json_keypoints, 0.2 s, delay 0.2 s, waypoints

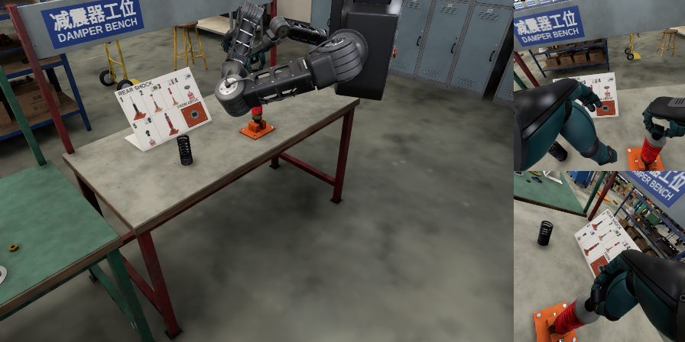R 492 -211 1137, 2 2 -100, 95 32 2, 14, tips 7 32 123, 24 58 125, 6 64 125, -10 43 56. L 499 -63 1277, -3 -40 -92, -100 10 -2, 76, tips 15 -1 124, 24 -92 125, 7 -93 125, -10 -40 66. Base. Camera -116 1250 1748, 31 -74 -60, -93 -37 -3
{"right": {"points": [490.2, -214.1, 1257.3, 476.1, -216.9, 1137.0, 508.2, -206.1, 1137.8], "thumb": [7.4, 31.9, 123.0], "index": [23.6, 57.8, 124.5], "middle": [6.0, 63.5, 125.3], "ring": [-10.0, 42.9, 55.8]}, "left": {"points": [502.3, -14.5, 1386.7, 451.4, -57.9, 1276.0, 547.1, -67.3, 1277.5], "thumb": [15.3, -1.5, 124.3], "index": [24.0, -92.4, 125.1], "middle": [6.5, -92.7, 125.5], "ring": [-9.7, -40.3, 65.6]}, "base": [0.0, 0.0, 0.000]}

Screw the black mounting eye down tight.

{"right": {"points": [489.9, -214.4, 1258.8, 482.2, -215.2, 1138.6, 501.3, -209.3, 1139.0], "thumb": [16.9, 47.7, 118.1], "index": [22.3, 51.9, 122.1], "middle": [5.8, 54.1, 121.2], "ring": [-9.9, 42.9, 55.7]}, "left": {"points": [502.4, -15.4, 1386.6, 451.0, -58.8, 1276.0, 547.7, -68.3, 1277.5], "thumb": [15.4, -1.5, 124.3], "index": [23.9, -93.4, 125.8], "middle": [6.5, -93.3, 125.3], "ring": [-9.8, -40.7, 65.4]}, "base": [0.1, -0.1, 0.001]}
